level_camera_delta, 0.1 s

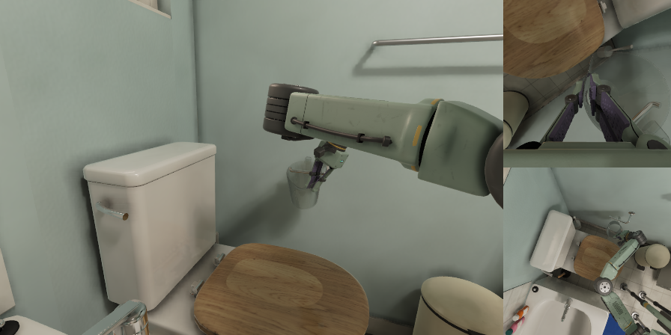R 211 285 842, -35 92 17, -57 -36 74, 9. Camera 986, 0 26 97, 100 -1 0

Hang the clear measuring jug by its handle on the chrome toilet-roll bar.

R504529512506500498491
